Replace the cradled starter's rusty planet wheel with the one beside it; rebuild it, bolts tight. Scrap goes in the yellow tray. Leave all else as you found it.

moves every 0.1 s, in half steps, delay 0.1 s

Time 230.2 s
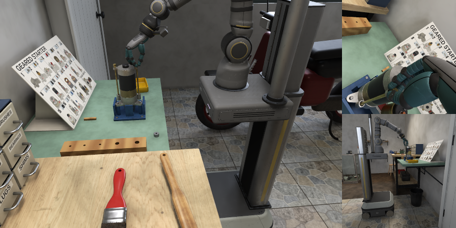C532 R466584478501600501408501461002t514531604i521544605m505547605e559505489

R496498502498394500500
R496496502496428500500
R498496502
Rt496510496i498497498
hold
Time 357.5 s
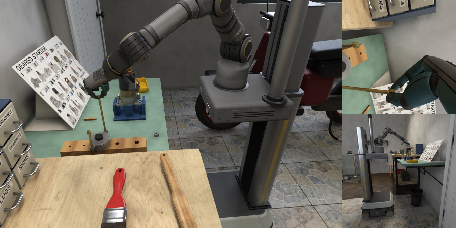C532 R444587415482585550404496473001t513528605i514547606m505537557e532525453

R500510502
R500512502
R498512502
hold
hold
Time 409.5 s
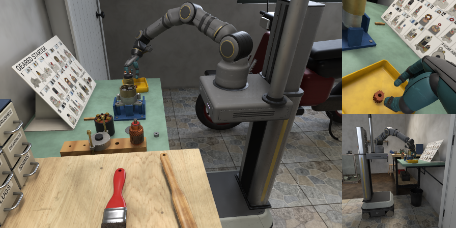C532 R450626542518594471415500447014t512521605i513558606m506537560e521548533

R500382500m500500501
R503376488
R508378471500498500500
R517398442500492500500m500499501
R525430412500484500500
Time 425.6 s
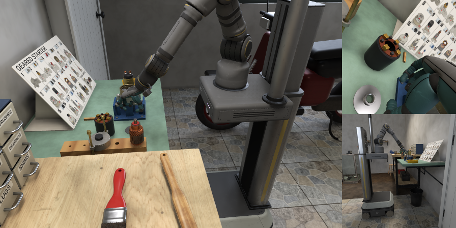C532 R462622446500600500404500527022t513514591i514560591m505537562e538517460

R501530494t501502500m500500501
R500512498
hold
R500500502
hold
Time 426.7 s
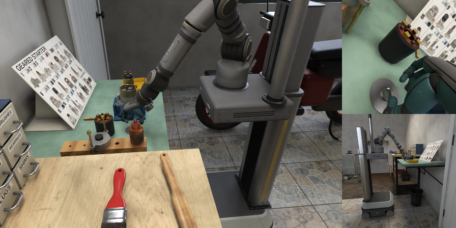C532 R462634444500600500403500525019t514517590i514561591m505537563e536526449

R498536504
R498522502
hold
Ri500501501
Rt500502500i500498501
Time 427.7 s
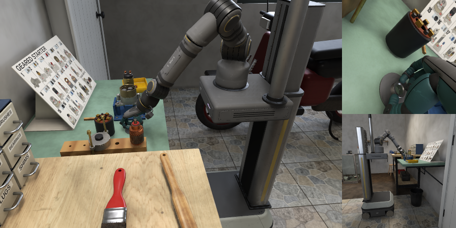C532 R462641445499600500403499525013t514521590i514557591m505537563e537533441

Ri500496501
Rt501500500i500500501m500500499
Rt500504500i500499500m500500498
Rt500506499i500498499m500500497
hold
Rt501505499i501495499m500500497
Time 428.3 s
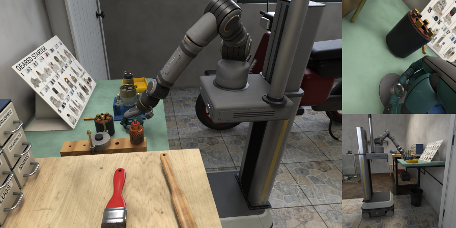C532 R462641445500600500403499525011t514522590i515554590m505537561e537533441

hold
Rt500504499m500500497
hold
hold
R500482502m500500497
R498456502
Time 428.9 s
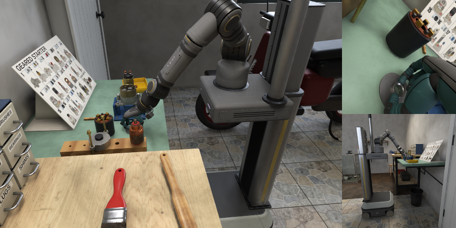C532 R462641445500600500403500525011t514522590i515555591m505537557e537533441

R498422502
R498400504t500503499m500501498
R497388510t500502499i500496498
R495388522500502500500t500503499i501495498
R491396543500508500500
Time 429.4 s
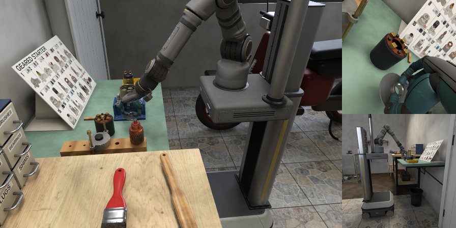C532 R461621445500600500403500525011t514523591i515555592m505538553e537519458

R486408565500512500500i501494497
R481426586500516498500
R478446598500516498500t500504498
R477472602500516500500
R478490596500514500500
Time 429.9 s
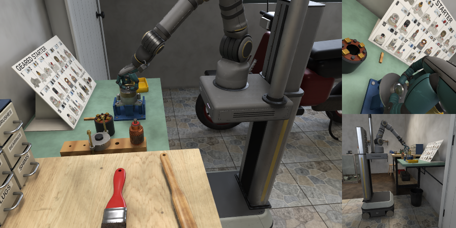C532 R458604462500600500406500535011t514523591i515555591m505538553e543510474

R480500580500512500500
R485502561500508500500
R492502535
hold
hold
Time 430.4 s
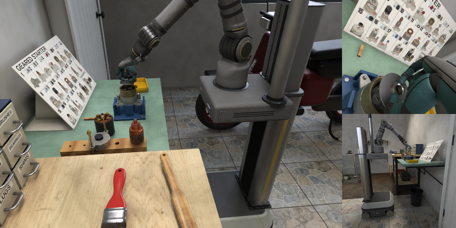C532 R455604477500600500409500541011t514523591i515555591m505538553e542509478

hold
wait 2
R498512500502500500500
R498524500504500502500
R498526500
R500522500
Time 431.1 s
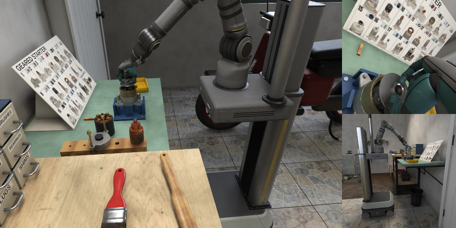C532 R455606477499600501409499541011t514523591i515555591m505538553e541510476

R498514502502500500500
R500512500
R498510500
R500510502
R500510502
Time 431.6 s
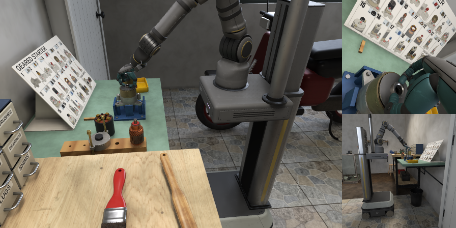C532 R455610477499600502409498541011t514523591i515555591m505538553e539511474

R500510502
hold
hold
R500500500
hold
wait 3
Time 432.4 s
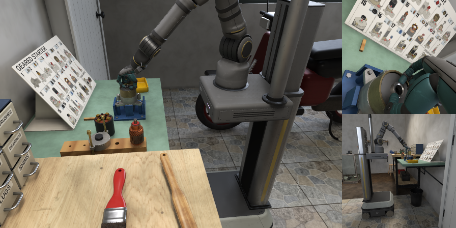C532 R455611477499600502409498541011t514523591i515555591m505538553e538512473

hold
R500502502
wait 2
R498502500t500503499i501496498
Rt500501500i500499500
Rt500499500i500501500
Rt500498500i500501500
Rt500497500i500502500
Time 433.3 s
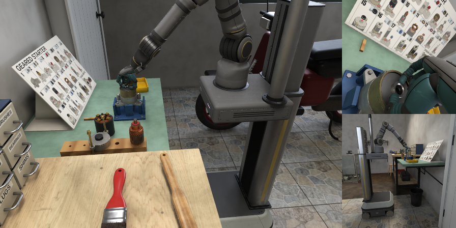C532 R455611477499600502409498541012t514523590i514556592m505538553e538512473

Rt500497500i500503500
Rt500495500i499504500
Rt500494501i499504500
Rt500494501i499503500
Rt500495501i500501500
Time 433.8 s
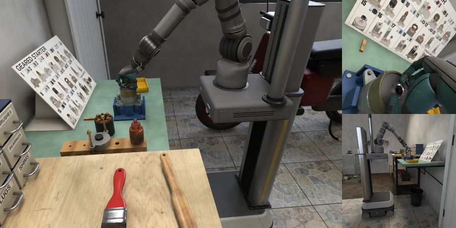C532 R455611477499600502409498541017t514519590i514560591m505538553e538512473

R500500502t500492501i500503500m500499502
R502484502t498487501i499508500m500499505
R500464502t499479506i499514506m500498506
R500438500t499478510i499517512m500499506
R501426494t500485512i500516513m500500505
R508430465500494500500t501491508i500511507
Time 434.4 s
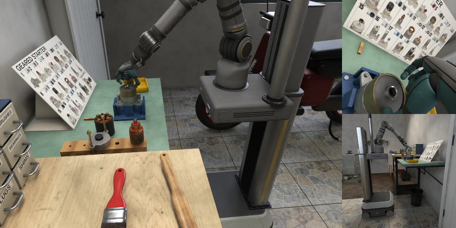C532 R455606477499600502409498541043t513500596i512574598m505536559e541510476

R517444430500488500500i501508501
R525468398498480500500t500499500
R528488383498478498500i500503499
R531500377498476498500
R531504375498478498500
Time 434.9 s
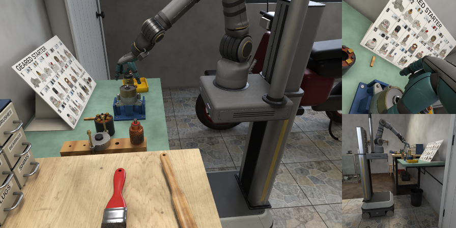C532 R459595460499600502405498531058t513491603i513586605m505536562e548508478

R531506375498478500500
R531506377498478500500
R531504377498476500500t500500501
R531504379498476498500
R528504387498478498500
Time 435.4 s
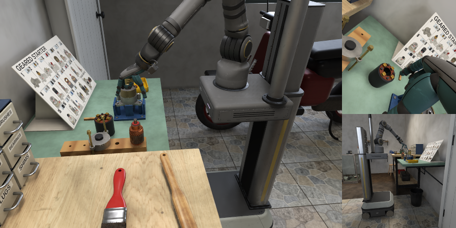C532 R466596431499600501401499514059t512490603i513586605m505536562e547509471

R524504400498482498500
R519502424498486500500
R513500445498490500500
R508500471
R501500490500496500500
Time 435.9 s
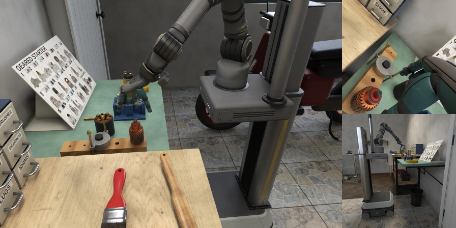C532 R471597410500600500400500501058t513490603i513586605m505536562e544513464

hold
hold
hold
hold
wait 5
Ri501502500m500500505
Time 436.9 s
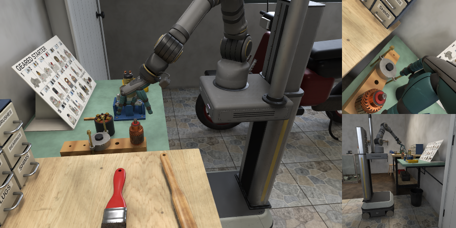C532 R472597408500600500400500499058t513490603i513586605m505536562e544513463

Ri504502500m499505521
Rt500499500i506502500m499525538
Ri506502500m500546537
Rm501547523
Rm502534507
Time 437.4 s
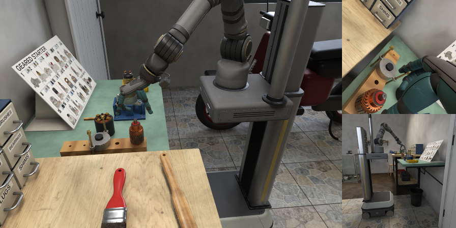C532 R472597408500600500400500499075t512490603i519589604m504565603e544513463

Rm501516500
hold
Rt500503501i500497501m500495500
R500508504t500508501i500491501m500488500
R500518504t500511501i500488501m500487500
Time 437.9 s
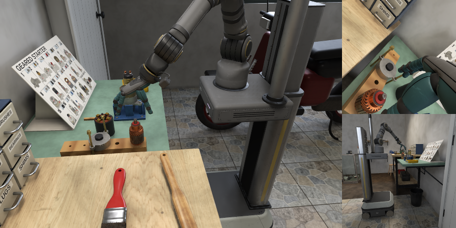C532 R472597408500600500400500499081t513491604i520587605m505586605e544513463

R500526504t500512500i500489500m500488500
R500526502t500511500i500491499m500488500
R500526502t500511500i500490500m500495500
R500528502t500506500i500496500m500495500
R500528502t500505500i500495500m500497500
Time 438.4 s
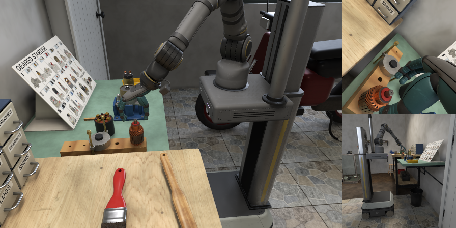C532 R472603409500600500400500499050t513507605i520570605m505570605e543514461

R500526502t500501500i501500500m500499500
R500526502t501510499i500495499m500495499
R500524502t500502500i500498500m500499500
Rt500509499i500495499m500495499
Rt500498500i500501500m500501500
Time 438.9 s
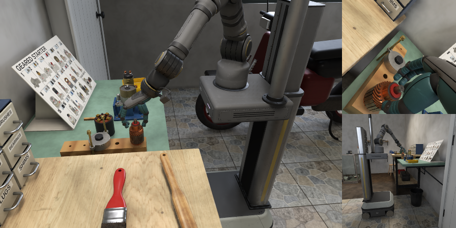C532 R472609409500600500400500499039t513514604i520566605m505566605e542516459

Ri500501500
Rt500501501i500497501m500498501
Rt500504501m500496501
Ri500495500
Rt500505500i500494500m500495500
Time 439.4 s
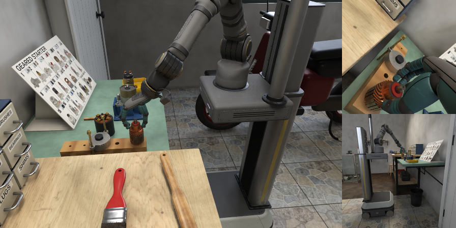C532 R472609409500600500400500499034t513516605i520563606m505563605e542516458

Rt500506500i500494500m500495500
Ri500495500m500495500
Rt500501500i500494500m500495500
Ri500499500m500495500
Rt500509498i500496499m500497499
R500500502t502523493i499490497m500492496
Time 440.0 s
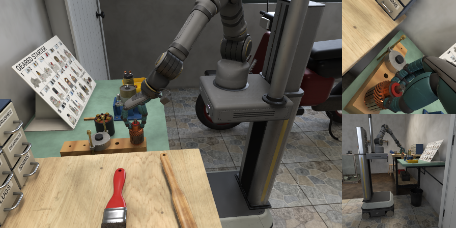C532 R472609409500600500400500499025t513519605i520557606m505556606e542516458

Rt503534486i498484494m499487493
Rt503526490i498487496m499489495
Rt503524491i498488496m499490496
hold
hold
R498484502
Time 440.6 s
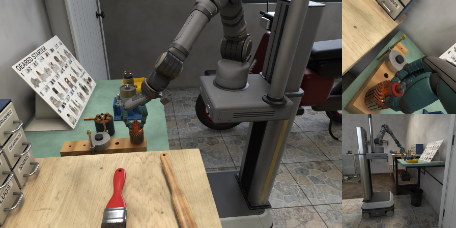C532 R472609409500600500400500499021t512522604i520556605m505556605e542516458

R498470502
R498458502t503525491i498487496m500489496
R499454506t504528489i498485495m500488495
R496448518498502500500t504531487i497483494m500486494
R492448535498506500500t504532486i497482494
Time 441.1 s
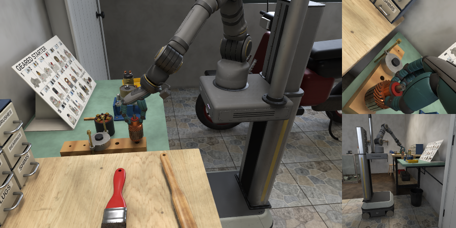C532 R472604409500600500400500499021t513523604i520556605m505556605e543515461

R484450565500512500500
R477452588500518500500
R473452606500520500500
R473452609500520500500
R472452611500520500500
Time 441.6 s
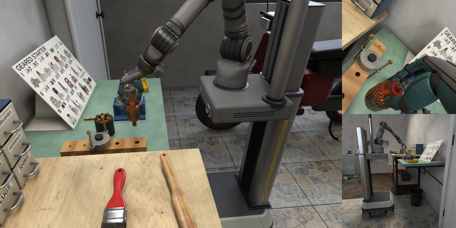C532 R468593423500600500400500509021t513523604i520557606m505556605e547510470

R472452611500522500500
R472452611500522500500
R472452611502522500500
R470456613502520500500
R470464615500520500500
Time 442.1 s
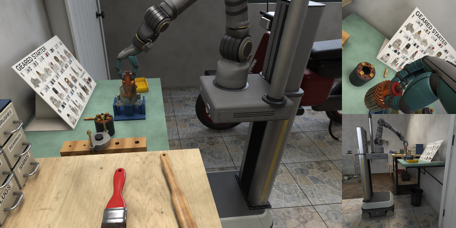C532 R462583449500600499403500525021t513523604i520557606m505556605e552506481

R470478611500520500500
R473490604500518500500
R480496584502514500500
R484498563500510500500
R492498535500506500500
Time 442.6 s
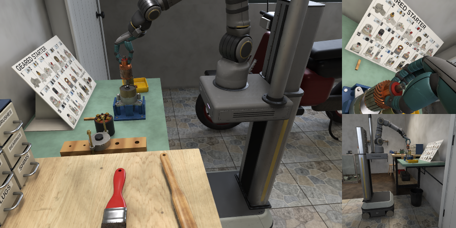C532 R456579473500600500408500539021t513523604i520557606m505556605e553506485

hold
R500496504
hold
hold
hold
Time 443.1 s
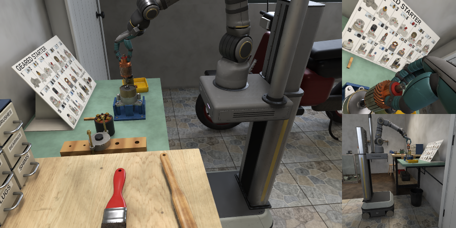C532 R455579477500600500409500541021t513523604i520557606m505556605e552506485

hold
R500496500
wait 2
R502510500500500502500
R502522498
R502526498500500502500
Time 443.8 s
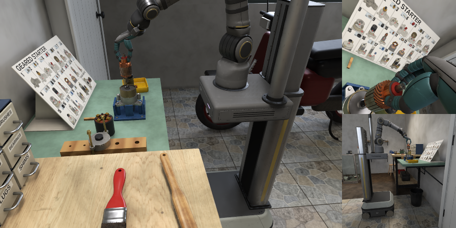C532 R455580477500600500409500541021t513523604i520557606m505556605e552506485

R500518500
R500514502
R500512502
hold
hold
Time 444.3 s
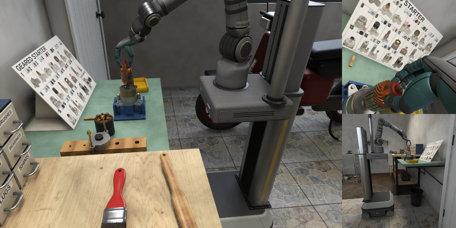C532 R455585477499600500409499541021t513523604i520557606m505556605e551506484

hold
R500504502
R500512502
R500516502
R500516500
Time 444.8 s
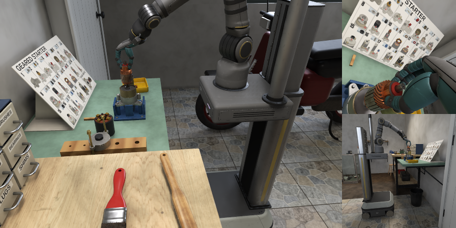C532 R455587477499600500409499541021t513523604i520557606m505556605e550506484

R500514500
R500514500
R500508502
hold
hold
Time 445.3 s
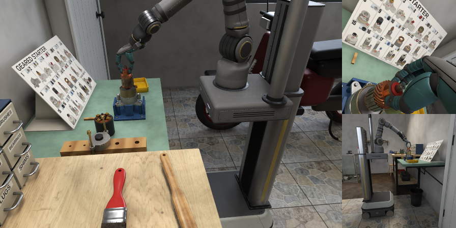C532 R455591477499600500409499541021t513523604i520557606m505556605e549507482

hold
R500502500t502524491i499486495m500489495
Rt500509498i500495499m500496499
Rt500499500i500501500m500501500
Rt500499500i499502500m500501500
Rt500499500i499502500m500502500
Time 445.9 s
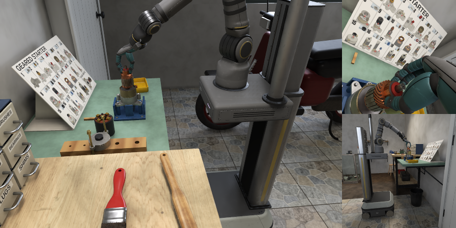C532 R455591477499600500409499541023t513521605i520557606m505557605e548507482

Rt500498500i499502500m500502500
Rt500494500i500505500m500506500
Rt500493500i500506500m500507500
Rt500495500i501504500m500505500
Rt500498500i500501500m500501500
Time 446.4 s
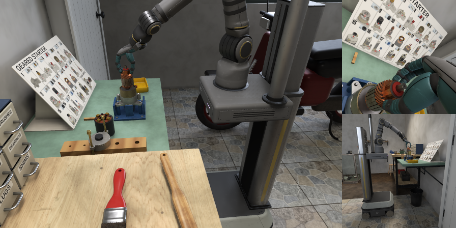C532 R455591477499600500409499541036t512515605i520564606m505564605e548507482

R500496502t500499500i500501500m500501500
R500478502t500494500i500506500m500506500
R500456502t500488500i500512500m500512500
R498440498t500483500i500516500m500516500
R493440489t500481499i500518499m500518500
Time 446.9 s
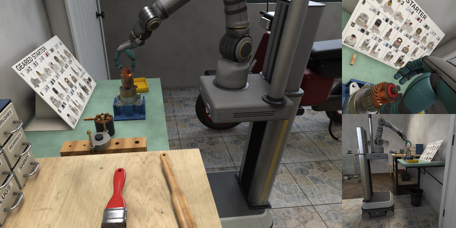C532 R455586477499600500409499541052t512507605i520572606m505572605e550506483

R482460466500498500500i500513499m500514500
R469484440500494500500i500508499
R458508412500492500500
R452524399500490498500
R451538393500490500500
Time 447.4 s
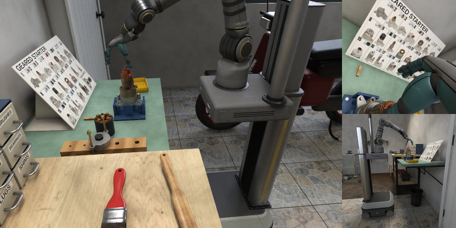C532 R450581465499600500408499538081t512491604i520587605m505588606e547507481

R452552399500488500500
R458574412500488500500
R466590429500488500500
R474600448498490500500
R482598464498490500500
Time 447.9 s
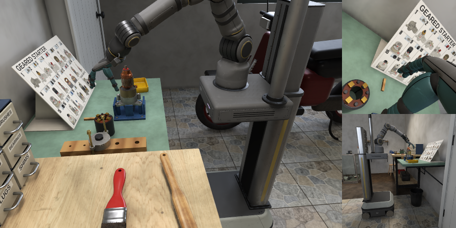C532 R440596444500600501405500530081t512491604i520587605m505588606e533516468

R487584474
R492562483500494500500
R495536491
hold
hold
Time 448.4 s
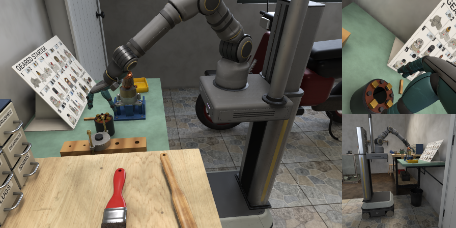C532 R438612439500600500403500525081t512491604i520587605m505588606e526524461

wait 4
R500498504
hold
hold
R500498502
hold
hold
R498516502
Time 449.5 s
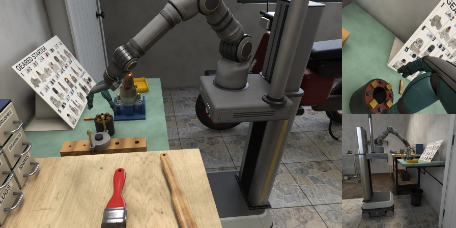C532 R438612439500600500403500525081t512491604i520587605m505588606e526524461

R498534502
R498548502
R498548502
R498546500
R498542500
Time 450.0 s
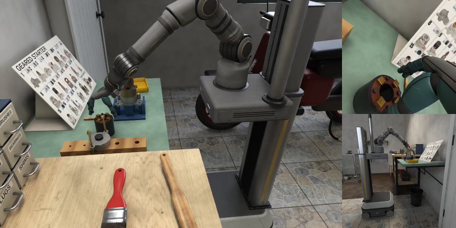C532 R437619439500600500403500525081t512491604i520587605m505588606e524527458

R500528502
hold
R500502502
Rt500505501i500498500m500498500
Rt500507501i500496500m500496500
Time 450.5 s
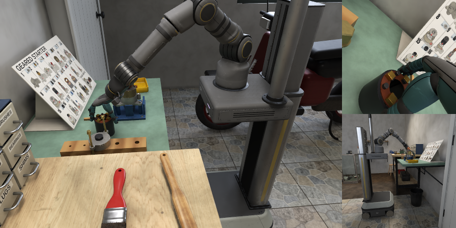C532 R437625439500600500403500525081t512491604i520587605m505588606e522530456

Rt500507501i500496500
Rt500505500i500500499m500496500
Rt500504500i500505499m500496500
Rm500496500
Rt500499500m500496500
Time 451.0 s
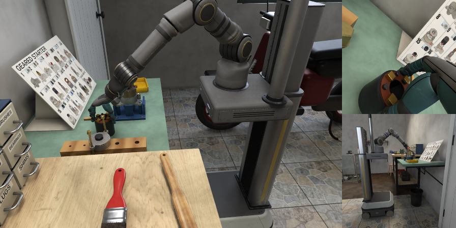C532 R437625439500600500403500525071t513499605i520582607m505583605e522531456

Rm500496500
Rm500495500
Rm500495500
Rm500495500
Rt500506501i500499501m500498500
Rt501520501i500492502m500492499
Rt502533498i500486503m500485498
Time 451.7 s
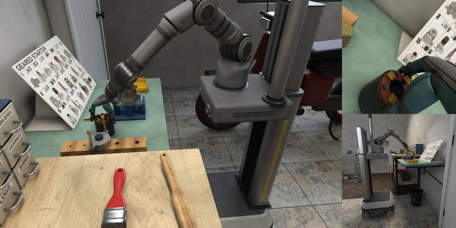C532 R437625439500600500403500525068t512500605i520584606m505577606e522531456

Rt502534496i499485502m500483497
Rm500481497
Rt502533495
hold
Ri499491501
hold
R500496502
R500476502
R500452502
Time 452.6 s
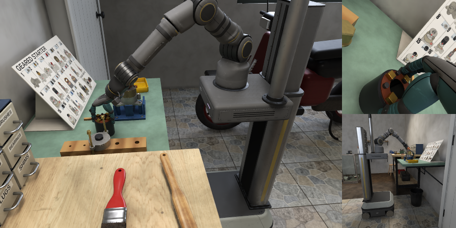C532 R437625439500600500403500525061t513504605i520578607m505576605e522530456

R498418502
R500392502
R500378502
R502374502
R505376513t500532495
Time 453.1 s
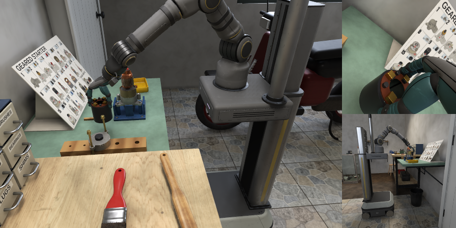C532 R437605439500600500403500525061t514504605i520578607m505577606e527523462

R511380526500502500500
R520390547500506500500
R529402562500510500500
R535412577500512500500
R538418583500512500500
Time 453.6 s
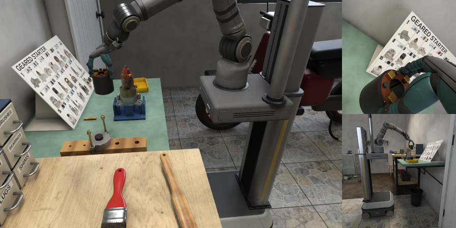C532 R441581448500600500404500529061t513504605i520578607m505577606e536514471

R540426587500512500500
R541434590500512500500
R541454592500512500500
R541474590500510500500
R535490577500508500500
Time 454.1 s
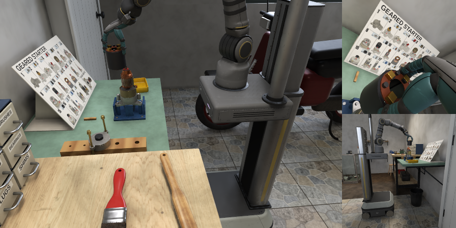C532 R450567467500600499407500538061t513504605i520579607m505577606e549507482

R527496560500506498500
R514498532500504498500
hold
hold
hold
